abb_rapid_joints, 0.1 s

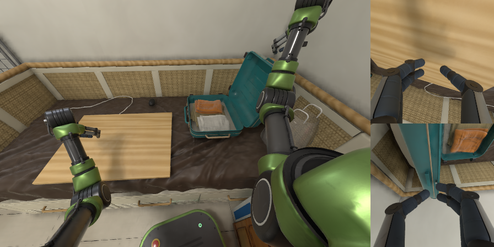R joints 40 81 69 -23 -103 -118, 632 -693 508, 55 -13 -83, 25 97 1, 12, tips 0 -13 142, 12 15 144, -12 16 144. L joints 12 37 96 -17 -102 -114, 692 338 141, 32 -29 -90, 23 95 -22, 30, tips 0 24 145, 12 -23 146, -12 -23 146. Torso joints 216. Base. Head -18 46. Camera 111 -26 701, 66 -21 -72, -31 -95 0
T_ROB_R: MoveAbsJ [40.1,81.3,69.0,-23.2,-102.8,-118.1], vmax, fine, tool0;
T_ROB_R: g_MoveTo 11.7;
T_ROB_R: Set_thumb [0.0,-13.4,141.5];
T_ROB_R: Set_index [11.5,15.2,144.3];
T_ROB_R: Set_middle [-11.5,15.7,144.1];
T_ROB_L: MoveAbsJ [12.5,36.7,95.6,-17.4,-102.2,-113.8], vmax, fine, tool0;
T_ROB_L: g_MoveTo 30.1;
T_ROB_L: Set_thumb [0.0,24.2,145.3];
T_ROB_L: Set_index [11.5,-22.8,146.4];
T_ROB_L: Set_middle [-11.5,-23.3,146.2];
Set_torso [215.7];
Set_base [0.0,0.0,0.0];
Set_head [-17.9,46.0];

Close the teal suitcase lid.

T_ROB_R: MoveAbsJ [43.1,82.7,62.8,-15.3,-103.2,-112.8], vmax, fine, tool0;
T_ROB_R: g_MoveTo 28.3;
T_ROB_R: Set_thumb [0.0,-23.6,145.3];
T_ROB_R: Set_index [11.5,22.3,146.5];
T_ROB_R: Set_middle [-11.5,21.9,146.3];
T_ROB_L: Set_thumb [0.0,24.8,145.1];
T_ROB_L: Set_index [11.5,-22.6,146.4];
T_ROB_L: Set_middle [-11.5,-23.1,146.2];
Set_base [0.0,0.2,0.0];
